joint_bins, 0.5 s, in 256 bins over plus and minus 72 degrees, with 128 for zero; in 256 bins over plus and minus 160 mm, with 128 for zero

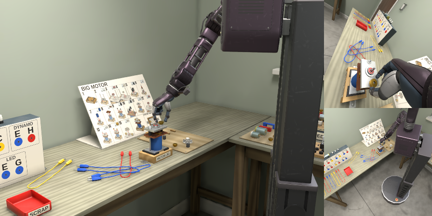R joints 51 70 -109 97 -18 -11 93, 374 -310 155, 1 0 -100, 91 42 1, 15, tips 13 20 104, 13 59 105, 5 36 62, -8 34 55, -18 33 50. Torso joints 925. Base. Camera 67 1108 599, 20 -94 -26, -98 -21 0

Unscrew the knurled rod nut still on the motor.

110 112 150 141 164 41 175 18 128 132 128 128 125 128 128 128 128 128 128 128 128 128 128 129 128 128 128
